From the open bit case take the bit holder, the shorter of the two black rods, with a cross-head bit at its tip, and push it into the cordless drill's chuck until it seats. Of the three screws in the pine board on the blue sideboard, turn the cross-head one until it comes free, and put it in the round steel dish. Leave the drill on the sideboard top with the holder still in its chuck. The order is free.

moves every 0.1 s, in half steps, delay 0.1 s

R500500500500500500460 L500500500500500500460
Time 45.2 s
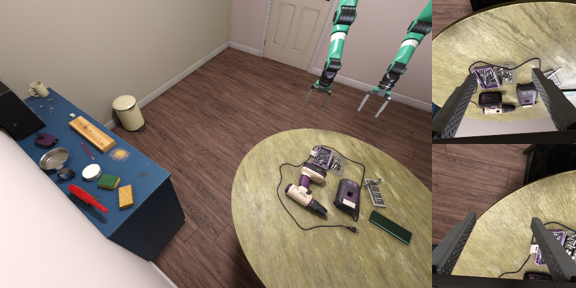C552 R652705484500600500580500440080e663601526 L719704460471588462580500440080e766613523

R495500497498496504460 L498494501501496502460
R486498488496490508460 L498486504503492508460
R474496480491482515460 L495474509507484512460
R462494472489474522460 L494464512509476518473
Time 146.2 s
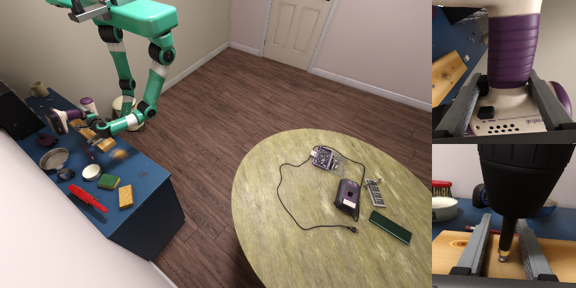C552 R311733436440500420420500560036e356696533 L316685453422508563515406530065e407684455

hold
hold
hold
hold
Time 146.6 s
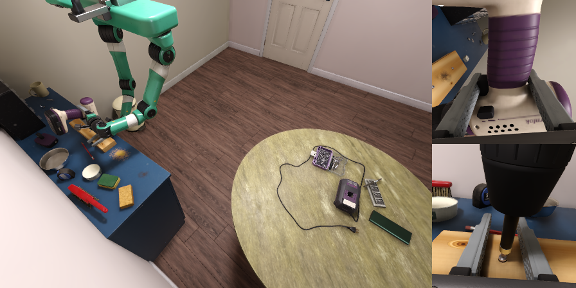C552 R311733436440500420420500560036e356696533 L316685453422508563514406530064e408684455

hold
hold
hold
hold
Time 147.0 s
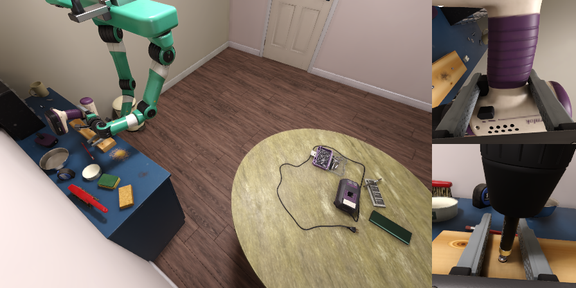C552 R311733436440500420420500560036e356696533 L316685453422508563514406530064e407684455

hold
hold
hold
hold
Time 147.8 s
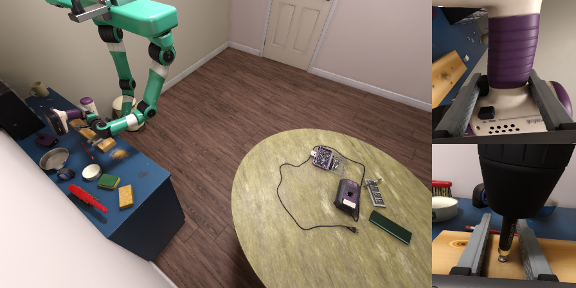C552 R311733436440500420420500560036e356696533 L316685453422508563515406530065e407684455

hold
hold
hold
hold
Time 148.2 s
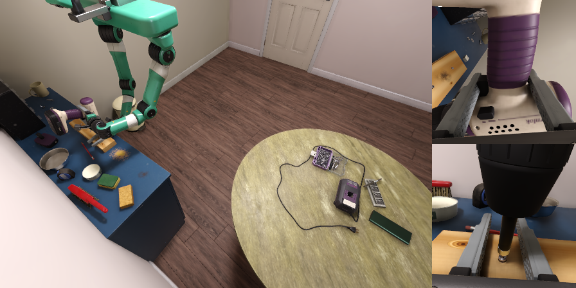C552 R311733436440500420420500560036e356696533 L316685453423508563514406529064e407684455

hold
hold
hold
hold
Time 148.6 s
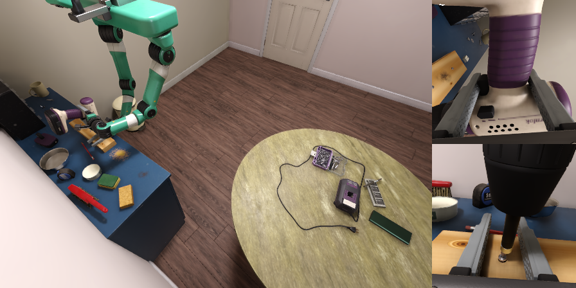C552 R311733436440500420420500560036e356696533 L316685453422508563514406530065e407684455

hold
hold
hold
hold
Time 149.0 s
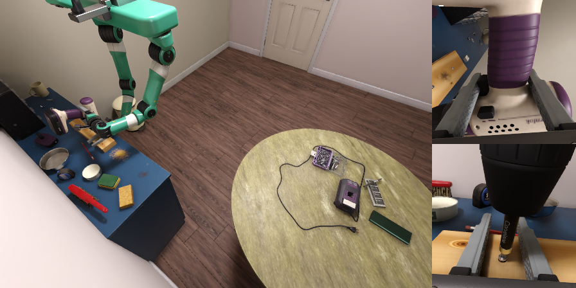C552 R311733436440500420420500560036e356696533 L316685453422508563514406530064e407684455

hold
hold
hold
hold
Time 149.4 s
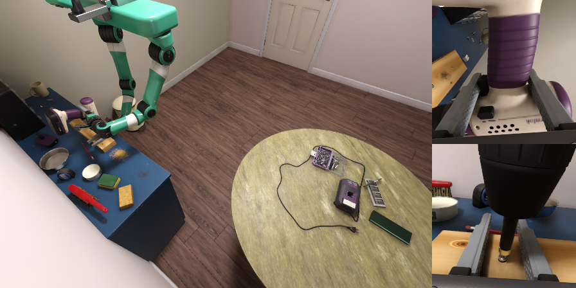C552 R311733436440500420420500560036e356696533 L315685453422508562514406530065e408684455

hold
hold
hold
R502500499
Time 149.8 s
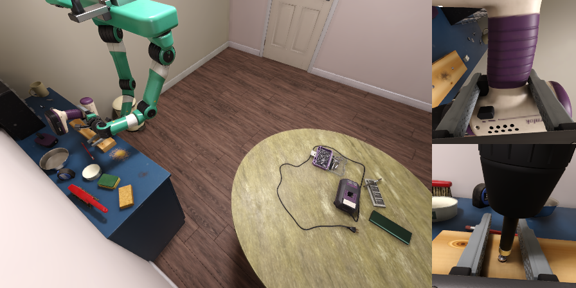C552 R311733436440500420420500560036e356696533 L316685453422508562514406530065e408684455

hold
hold
hold
L508534501
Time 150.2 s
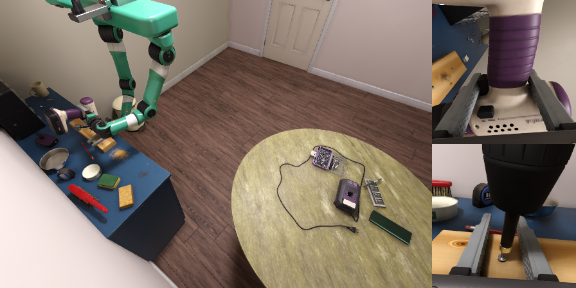C552 R311733436440501420420500560036e356696533 L316685453423508563514406530064e407684455

L508532501497498492500
L509532498497498492500
hold
L508534501495500491500
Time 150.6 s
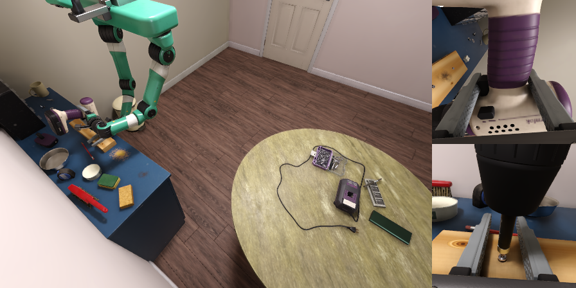C552 R311733436440501420420500560036e356696533 L316685453422509562514406530065e408684455

hold
hold
hold
hold
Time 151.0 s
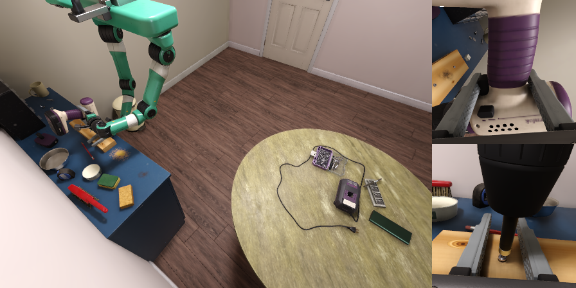C552 R311733436440500420420500560036e356696533 L316685453423510562513406531064e408684455

hold
hold
L505532503
hold
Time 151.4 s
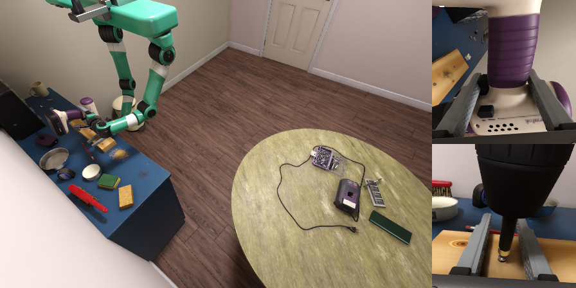C552 R311733436440500420420500560036e356696533 L316685453423510562512406531065e408684455

hold
hold
hold
hold
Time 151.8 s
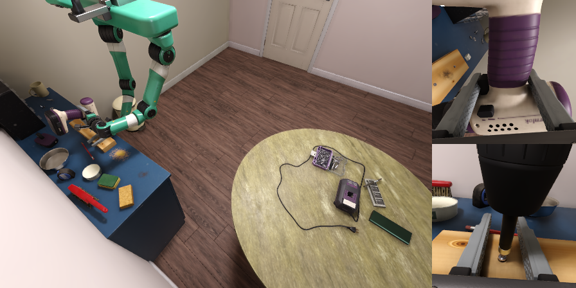C552 R311733436440500420420500560036e356696533 L316685453423510562513406531065e408683455

hold
hold
hold
hold
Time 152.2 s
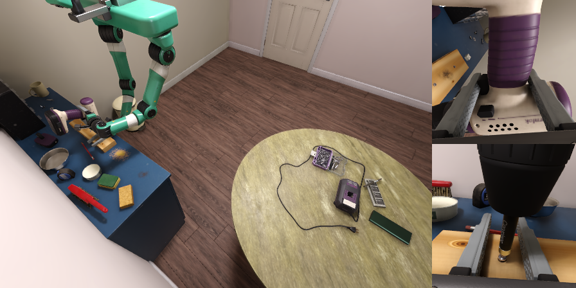C552 R311733436440500420420500560036e356696533 L316685453423510562513406531065e408684455

hold
hold
hold
hold
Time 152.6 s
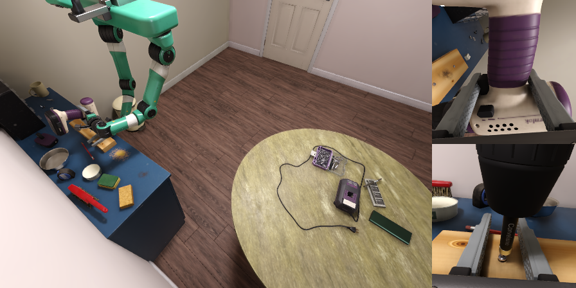C552 R311733436440500420420500560036e356696533 L316685453423510562513406530065e408684455

hold
hold
hold
hold
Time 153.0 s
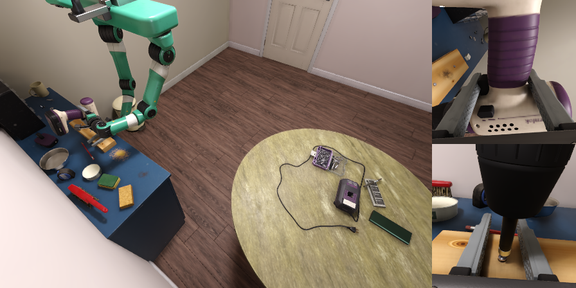C552 R311733436440500420420500560036e356696533 L316685453423510562513406531065e408684455

hold
hold
hold
hold
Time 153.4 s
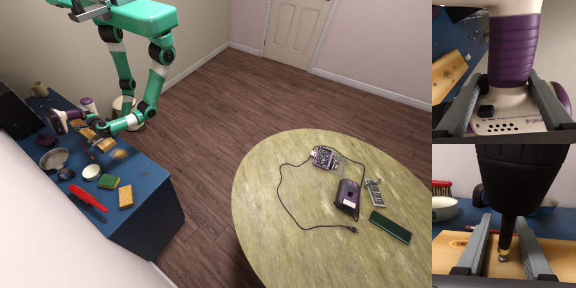C552 R311733436440500420420500560036e356696533 L316685453423510563512405530065e408683455

hold
hold
hold
hold
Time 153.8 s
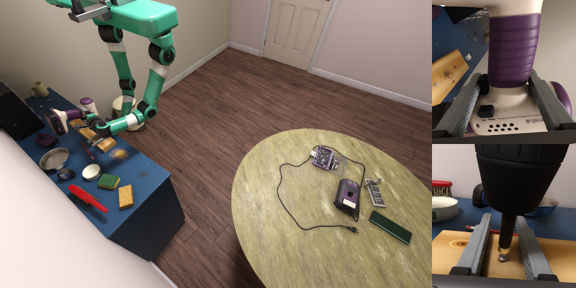C552 R311733436440500420420500560036e356696533 L316685453423510563512406530065e408683455

hold
hold
hold
hold
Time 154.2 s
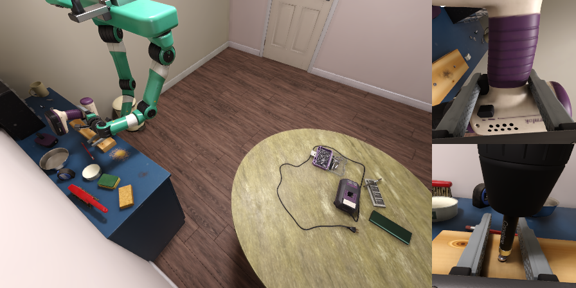C552 R311733436440500420420500560036e356696533 L316685453422510562513406531064e408683455

hold
hold
hold
hold
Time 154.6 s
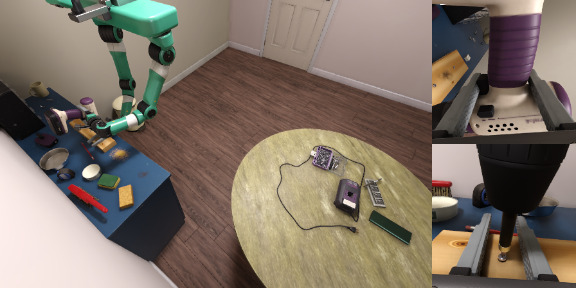C552 R311733436440501420420500560036e356696533 L316685453423510562513406530065e408684455

hold
hold
hold
hold
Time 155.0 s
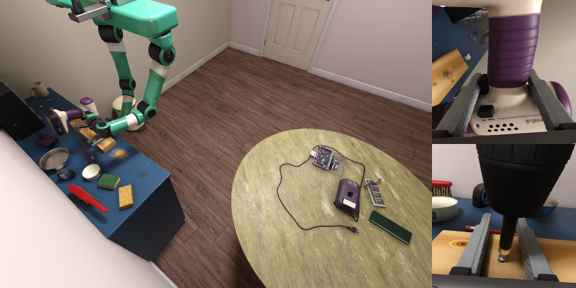C552 R311733436440501420420500560036e356696533 L316685453423510562513406531065e408683455

hold
hold
hold
hold
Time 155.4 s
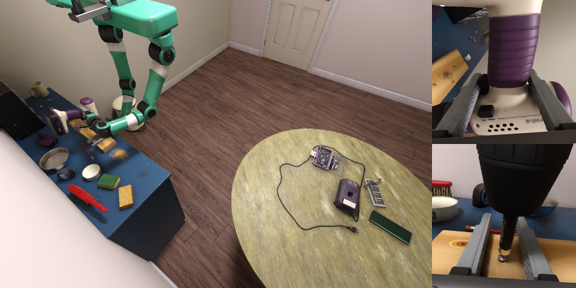C552 R311733436440501420420500560036e356696533 L316685453423510563512406530065e408683455

hold
hold
hold
hold
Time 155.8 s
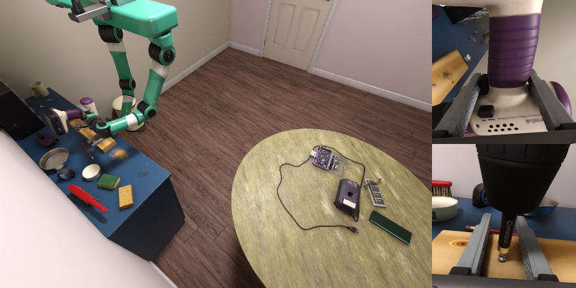C552 R311733436440501420420500560036e356696533 L316685453423510563513406530064e408683455

hold
hold
hold
hold
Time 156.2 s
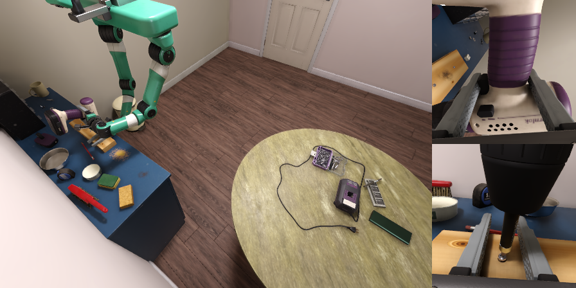C552 R311733436440501420420500560036e356696533 L316685453423510562512406530064e408683455

hold
hold
hold
hold
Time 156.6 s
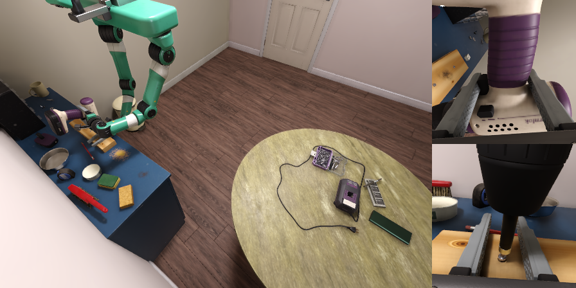C552 R311733436440500420420500560036e356696533 L316685453423510562512405530064e408684455

hold
hold
hold
hold
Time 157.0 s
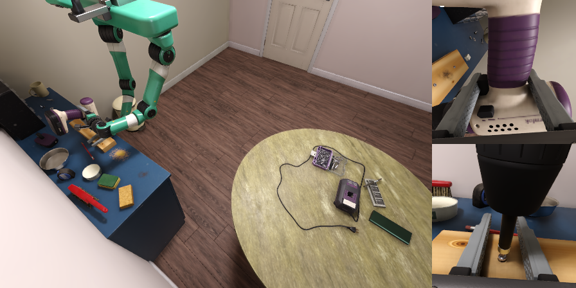C552 R311733436440500420420500560036e356696533 L316685453422510562513406531064e408683455

hold
hold
hold
hold
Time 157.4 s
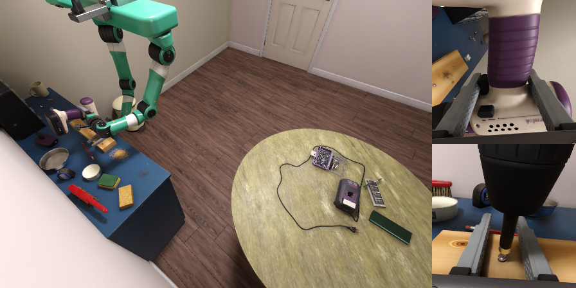C552 R311733436440501420420500560036e356696533 L316685453423510562513406531065e408684455

hold
hold
hold
hold
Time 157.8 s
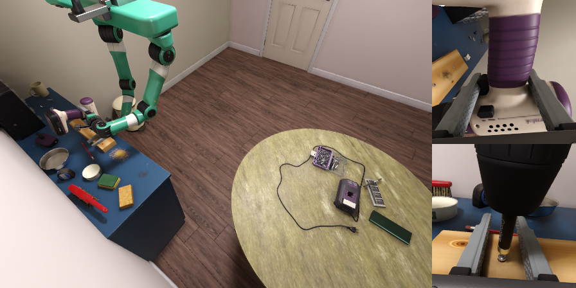C552 R311733436440500420420500560036e356696533 L316685453423510563513406530065e408684455

hold
hold
hold
hold
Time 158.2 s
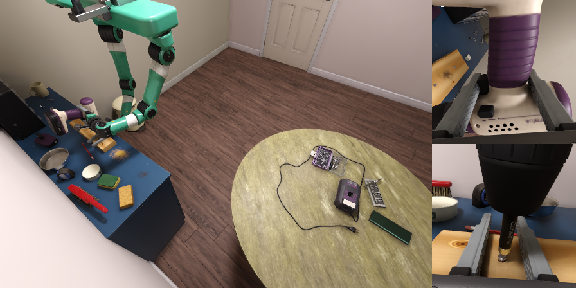C552 R311733436440500420420500560036e356696533 L316685453423510562512406531065e408683455

hold
hold
hold
hold
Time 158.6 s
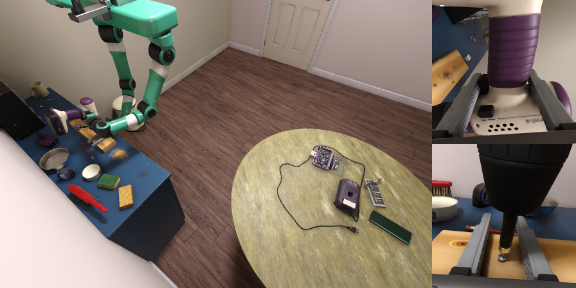C552 R311733436440500420420500560036e356696533 L316685453423510563513406531065e408683455

hold
hold
hold
hold
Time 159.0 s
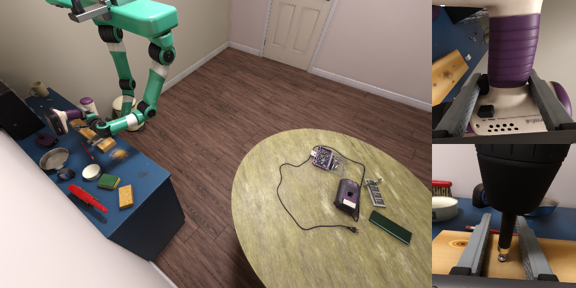C552 R311733436440500420420500560036e356696533 L316685453423510562512406530065e408683455

hold
hold
hold
hold
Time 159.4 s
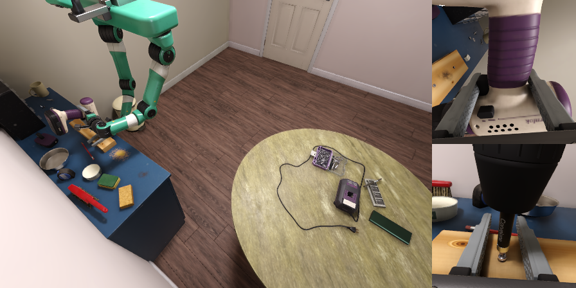C552 R311733436440500420420500560036e356696533 L316685453423510563513406530064e408683455

hold
L504532502495498497500
hold
hold
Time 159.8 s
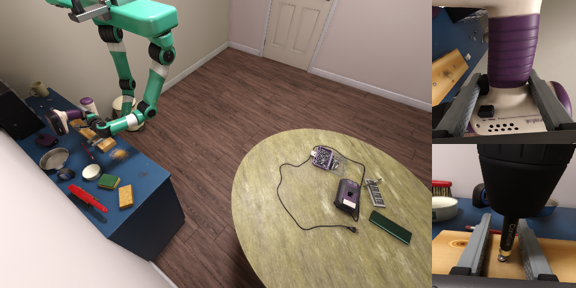C552 R311733436440500420420500560036e356696533 L316685453422510562513406531065e408683455

L507532502
L510532503
hold
L510530503
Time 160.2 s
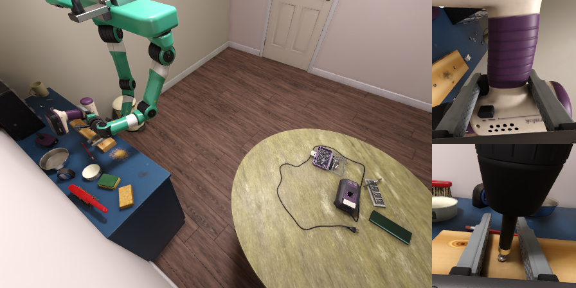C552 R311733436440500420420500560036e356696533 L316685452422510562513406531065e408684455

L510532503
L508532501
hold
hold
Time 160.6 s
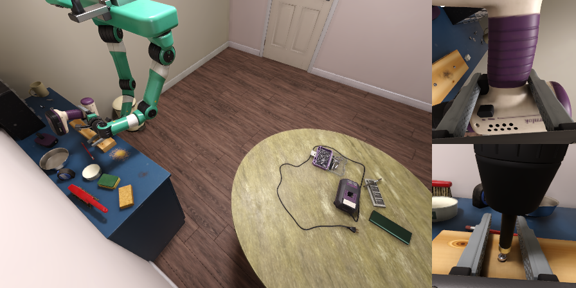C552 R311733436440500420420500560036e356696533 L317685452422509562513406531064e408684455

hold
hold
hold
hold
